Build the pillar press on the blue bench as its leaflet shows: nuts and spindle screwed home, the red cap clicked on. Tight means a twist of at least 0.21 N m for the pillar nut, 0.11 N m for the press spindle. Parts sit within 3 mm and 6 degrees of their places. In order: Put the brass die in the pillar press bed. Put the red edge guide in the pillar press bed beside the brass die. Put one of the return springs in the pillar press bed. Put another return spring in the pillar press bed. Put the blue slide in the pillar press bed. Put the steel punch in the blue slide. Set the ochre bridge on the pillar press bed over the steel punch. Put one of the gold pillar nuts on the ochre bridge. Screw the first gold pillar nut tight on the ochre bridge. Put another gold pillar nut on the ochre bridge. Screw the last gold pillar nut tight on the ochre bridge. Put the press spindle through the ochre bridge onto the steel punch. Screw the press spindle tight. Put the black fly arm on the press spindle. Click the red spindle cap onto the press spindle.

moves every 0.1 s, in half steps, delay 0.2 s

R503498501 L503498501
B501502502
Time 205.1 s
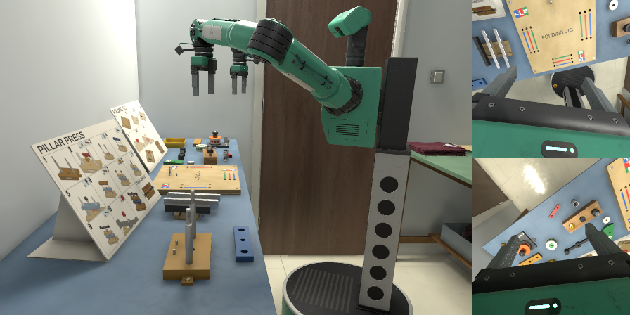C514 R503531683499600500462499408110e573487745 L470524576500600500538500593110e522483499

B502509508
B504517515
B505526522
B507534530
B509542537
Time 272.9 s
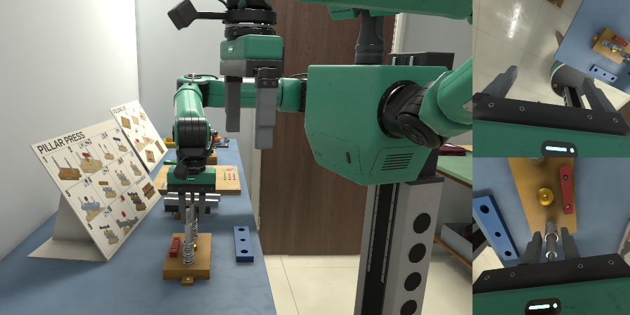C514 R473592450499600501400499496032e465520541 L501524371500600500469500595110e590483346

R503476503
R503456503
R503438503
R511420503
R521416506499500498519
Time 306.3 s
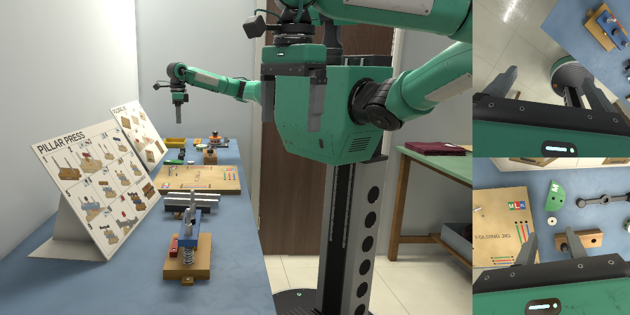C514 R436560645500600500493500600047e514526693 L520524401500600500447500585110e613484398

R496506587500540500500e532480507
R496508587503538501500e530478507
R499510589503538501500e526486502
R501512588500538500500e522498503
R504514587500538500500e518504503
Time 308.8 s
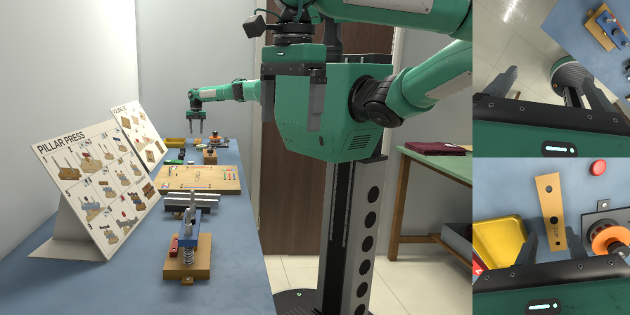C514 R445594759500600500600500504047e508528691 L520524402500600500447500585110e613483398

R502496499500500500500
hold
hold
hold
hold
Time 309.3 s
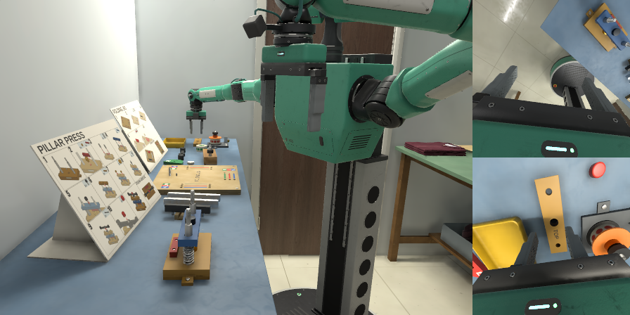C514 R445594759500600500600500504047e508528691 L520524402500600500447500585110e613483398

R503496497
hold
hold
R504498499
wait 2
R504504501500500500505e500510500 Le496508501
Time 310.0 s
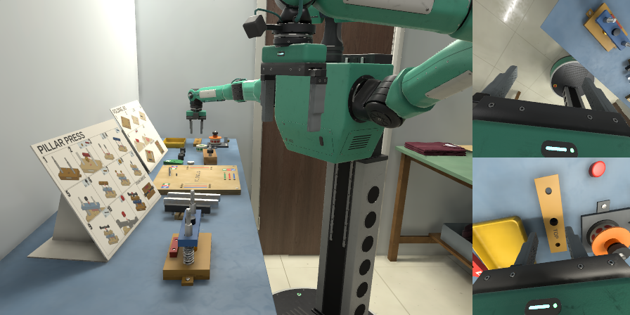C514 R445594759500600500600500504047e508527691 L520524402500600500447500585110e613483398

R507514502
R509530503
R509544503
R507548502
R503540501
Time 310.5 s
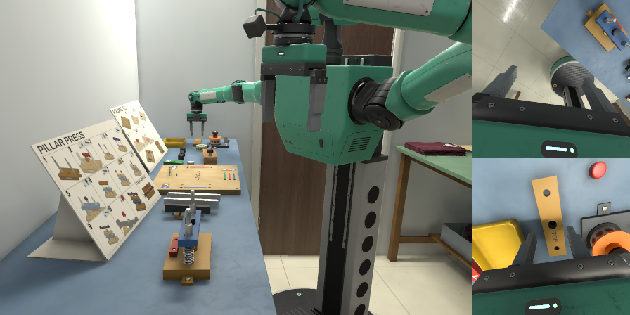C514 R446599759500600500600500504052e508531691 L520524402500600500447500585110e613484398

R502528499
R502518499
R504508501
hold
hold
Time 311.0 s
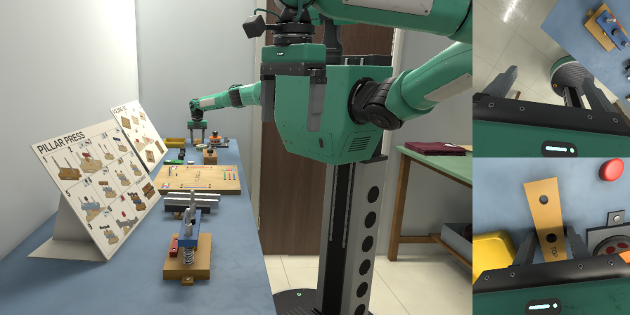C514 R446608759500600500600500504052e505534690 L520524402500600500447500585110e613484398

R504498499500502500460
R503498497500502500460
R502496499500500500460
R502496499
hold
R504498499500500500460
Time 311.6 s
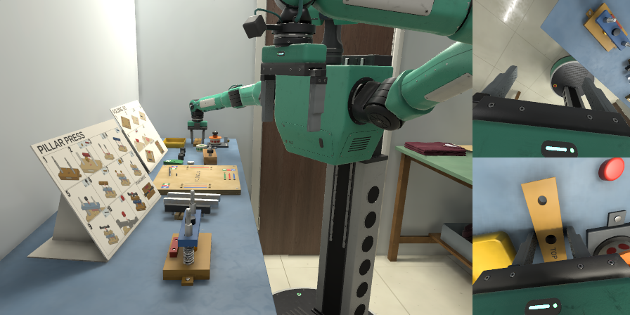C514 R447608760500600500600500503052e505535690 L520524402500600500447500585110e613484398

R504498499500500500490
R502498499500500500490
R502498499500500500490
hold
hold
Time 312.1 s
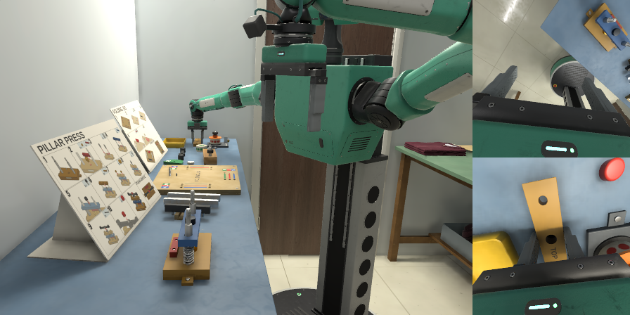C514 R446608759500600500600500503040e505535690 L520524402500600500447500585110e613484398

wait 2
R504488499
R503474497
R502452487
R504436472e552472517
R501426445501492502500e570470522
R499428423501484502500e577474518
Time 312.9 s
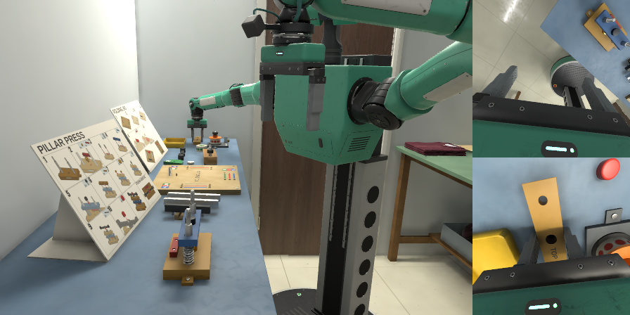C514 R446604759501600500600499503040e509532691 L520524402500600500447500585110e613484398

R498438406500478500500
R497452398498474501500
R495462392498472501500
R496466388498472501500e537490505
R496470388497472499500e525498500
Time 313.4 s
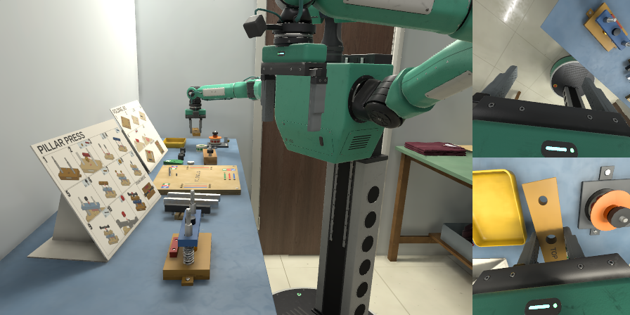C514 R445588735500600501598500521040e531524696 L520524402500600500447500585110e613483398

R498474387497472499500e517502501
R495476386498470501500
R498480387498468501500
R498480387498468501500e498498501
R497482385498466501500e489504499
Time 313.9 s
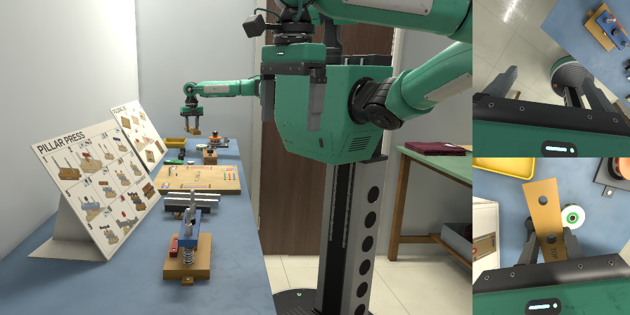C514 R443582705500600501588499547040e536522696 L520524402500600500447500585110e613484398

R497484385498466501500e482504502
R497484385498466501500e475502500
R497486385500466500500e466500498
R497486385499464498500e460502500
R499488385497464499500
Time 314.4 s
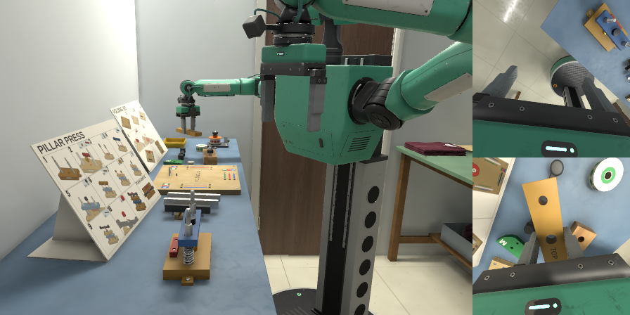C514 R442579675500600501570499572040e532522696 L520524402500600500447500585110e613484398

R499488385498464501500
R499488385498464501500
R500488387498464501500e431506488
R502490386500462500500e424508484
R504490386500462500500e418504480
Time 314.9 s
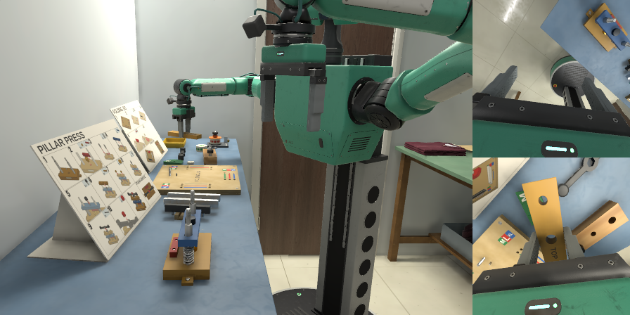C514 R441577644500600501542499591040e518522694 L520524402500600500447500585110e613484398

R504490387500462500500e414500475
R507490389498462501500e410502468
R508490386498462501500
R511492388500464500500
R513492389500464500500
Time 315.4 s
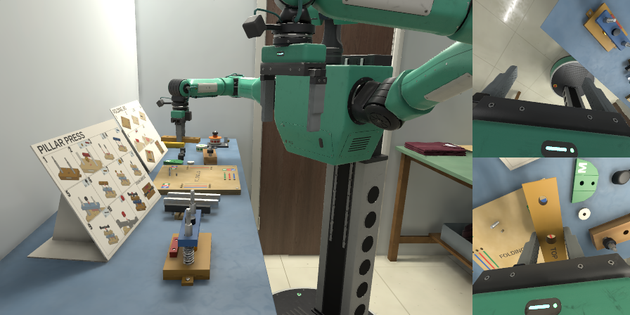C514 R442576613499600501507499600040e495522686 L520524402500600500447500585110e613484398

R513492389500462500500
R515492388500462500500
R517492388500462500500
R517490390498464501500e410498413
R517490390498464501500e414496408
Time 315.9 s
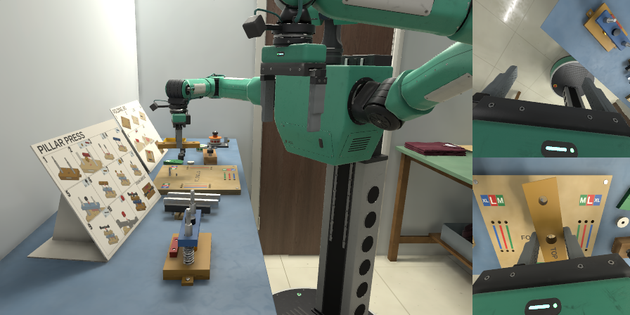C514 R445576582499600501472498596040e469523668 L520524401500600500447500585110e613484398

R517490390500464500500e418498400
R517490390500464500500e426500393
R515486388498464501500e438494390
R513486389498464501500e444494390
R511486389500466500500e452494381
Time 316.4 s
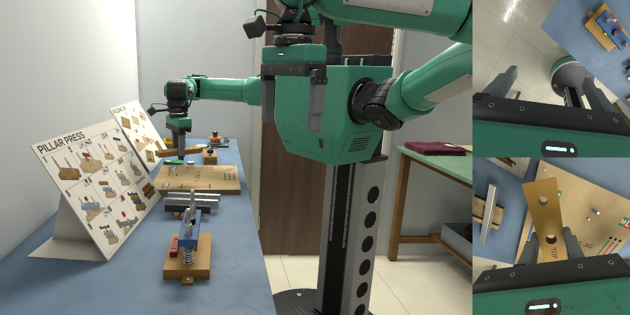C514 R449575551499600501441499581040e448522641 L520524401500600500447500585110e613484398

R511488389500466500500e460496380
R509486390498466501500e470494386
R507486391498466501500e478492385
R507484391498468501500
R507484391498468501500
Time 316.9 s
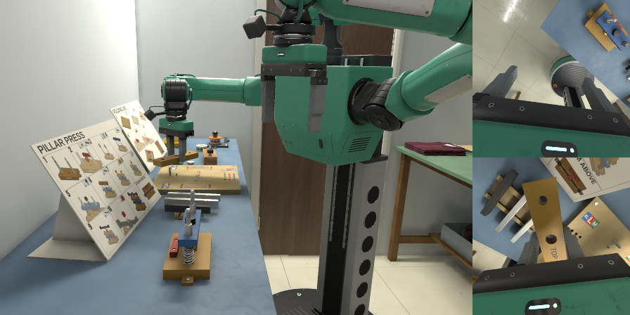C514 R452573521499600501418499557040e438521609 L520524401500600500447500585110e613484398

R505484389500468500500
R505484389500470500500
R505484389498472501500
R504484392498472501500
R502484392498472501500
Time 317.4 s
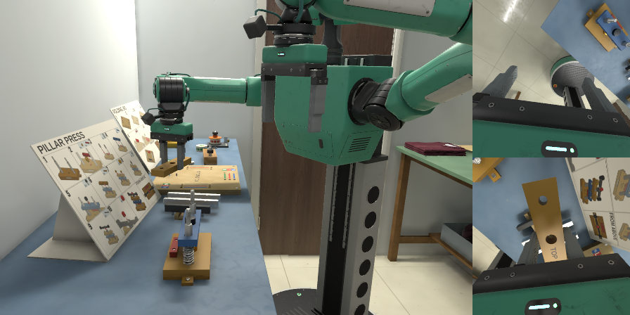C514 R454571490500600501405499530040e439520578 L520524401500600500447500585110e613484398

R501484391498472501500
R503484390498474501500
R503484390498476501500
R501486391498482501500
R498488396496488501500
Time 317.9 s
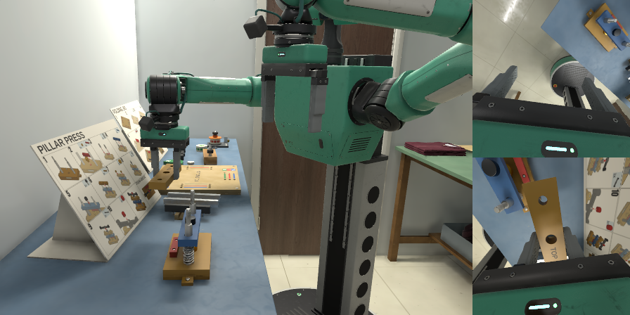C514 R455569459500600501400500504040e449518549 L521524401500600500447500585110e613484398

R499490410
R498490427
R498492453
R497496476
R496496493
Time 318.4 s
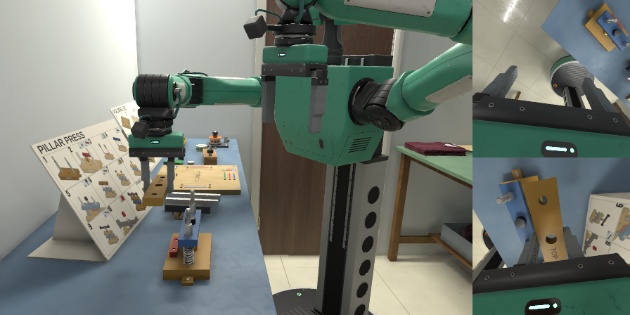C514 R456568434500600500400500496040e466518526 L521524401500600500447500585110e613484398

R497494503500500500500
R499492504
hold
R504492505
R511492507
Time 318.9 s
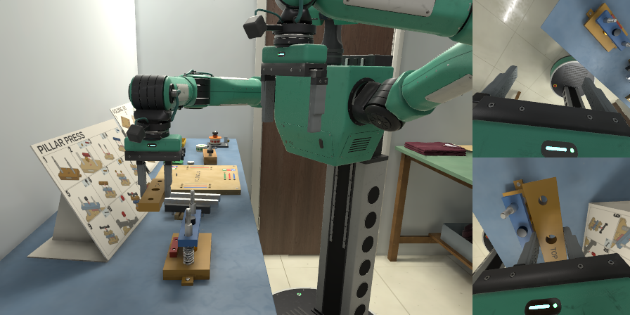C514 R455569431499600500400499496040e468518524 L520524401500600500447500585110e613484398

R522492510
R542492514
R559494519
R564496522
R559498521500502500500
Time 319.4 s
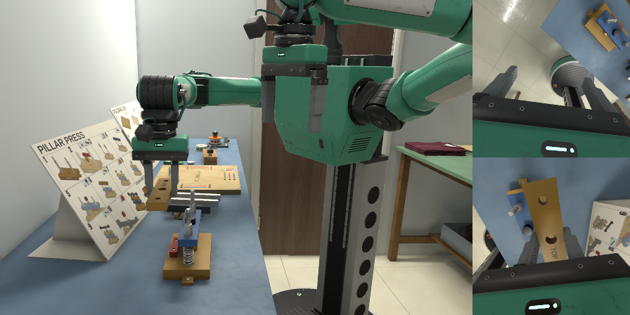C514 R460569432499600500400499496040e466518526 L520524401500600500447500585110e613484398

R542502514
R524506509
R510504505
R503502503
R501502504
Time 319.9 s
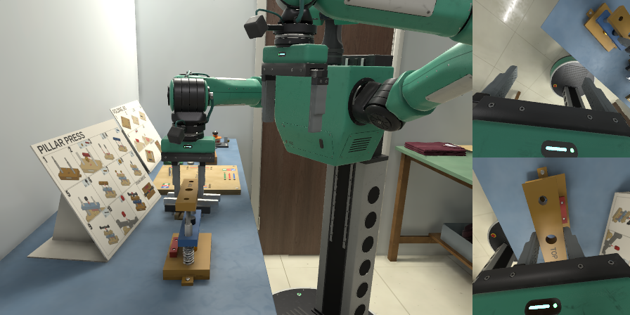C514 R473571436499600500400499497040e463519529 L521524401500600500447500585110e613484398

R501504504
hold
hold
R501498504
R501492504
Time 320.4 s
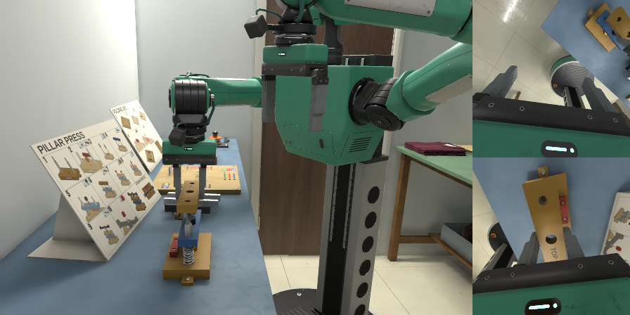C514 R473571436499600500400499497040e463519529 L521524401500600500447500585110e613484398

R501486504502498499500
R501482504504498499500
R502486506504500501500
R502494506504500501500
R501500504
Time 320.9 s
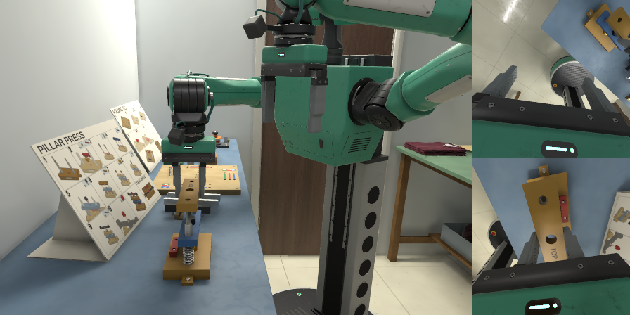C514 R473570436500600503400500497040e464518528 L521524401500600500447500585110e613484398

R501502504
R501500504
R501502504
R501498502
hold
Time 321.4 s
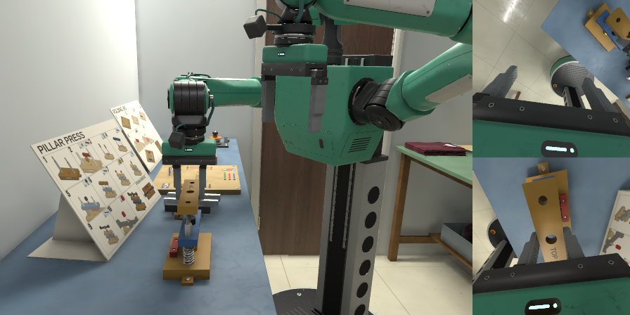C514 R473572436500600504400500497040e465519527 L520524401500600500447500585110e613484398

hold
R501500502
R501510502
R501522502
R501524502
R501518502
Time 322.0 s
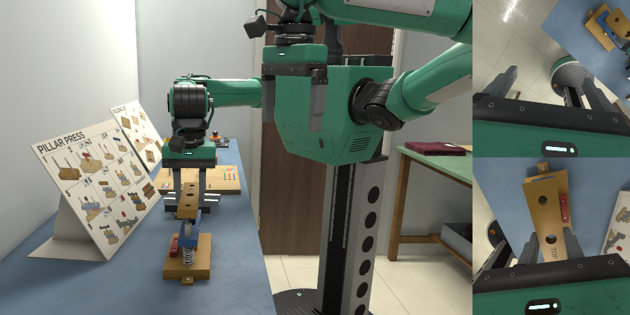C514 R473574436500600504400500497040e465520527 L521524401500600500447500585110e613484398

R501510502
R503502501
R503502501498500501510
hold
R501500502
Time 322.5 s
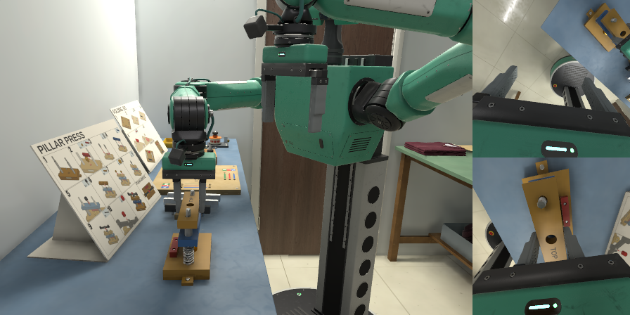C514 R473579436500600504400500497040e465523527 L521524401500600500447500585110e613484398

hold
hold
hold
hold
hold
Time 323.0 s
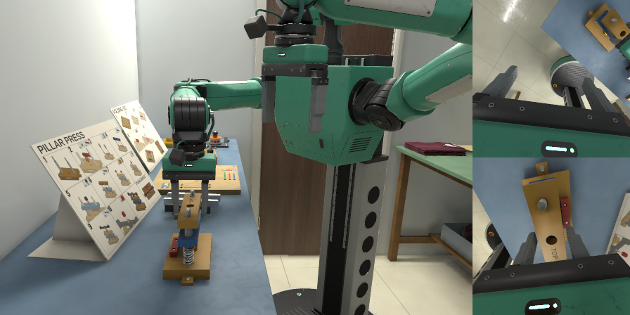C514 R473580436499600504400500497050e465523527 L521524401500600500447500585110e613484398

R500498506
R501498508
R500498506
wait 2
R501496504
R501488504
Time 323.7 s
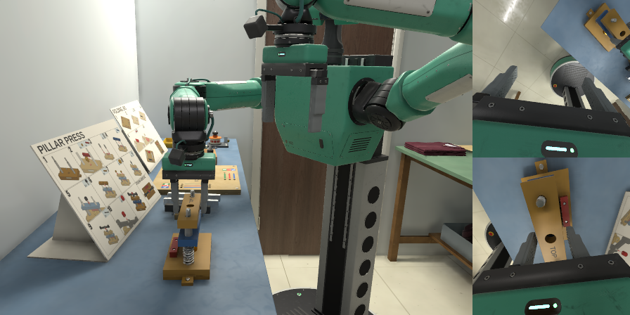C514 R473580437499600504400500497050e464523528 L521524401500600500447500585110e613484398

R501478504
R500468506
R500466515
R500470534
R499474557
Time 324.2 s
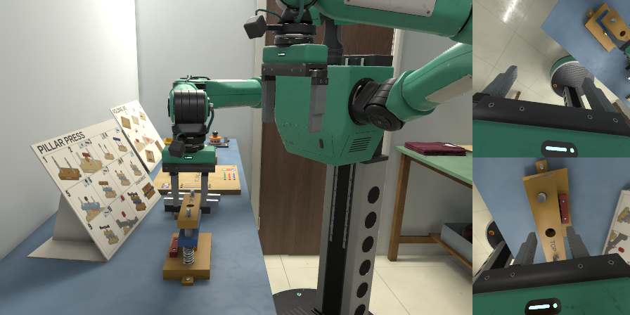C514 R473574438499600504400500497050e463520529 L521524401500600500447500585110e613484398

R494476582
R492478599500500500493
R489480611
R488484615
R488486613501500497500
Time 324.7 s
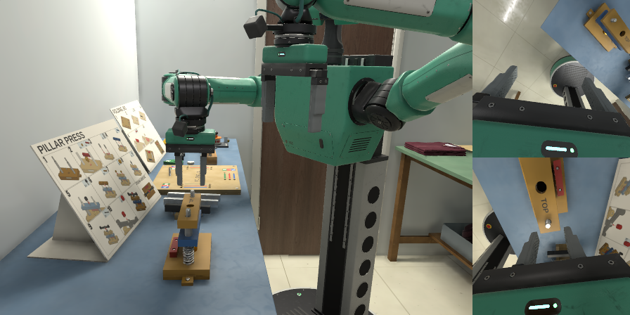C514 R471569456499600503400499497043e453518543 L521524401500600500447500585110e613484398

R486488614
R484490614
R484492614
R484492614
R483494612
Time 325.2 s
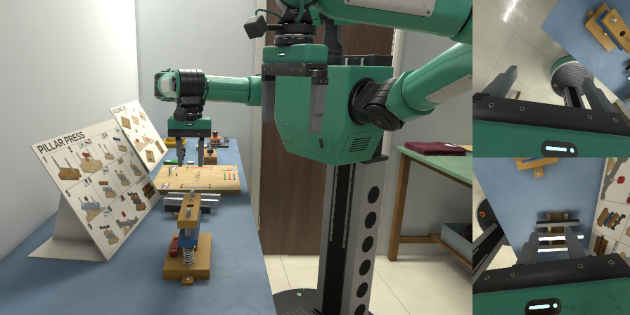C514 R467566489500600503400500496043e439517576 L521524401500600500447500585110e613484398

R481496613
R479496614
R479496614e507496615
R481496613
R481496613
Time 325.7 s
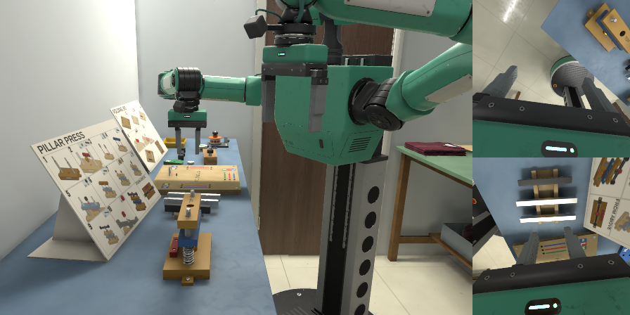C514 R462565519500600503400500497043e438518607 L521524401500600500447500585110e613484398

R479498614500500500500
R479500612
R481498611
R483498610
R483500610499500498500
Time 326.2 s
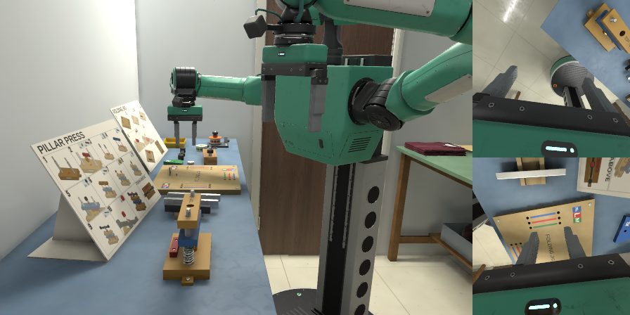C514 R456564549499600502400499496043e448520640 L520524401500600500447500585110e613484398

R483500610
R483500610
R482500609
R482500609
R484500610
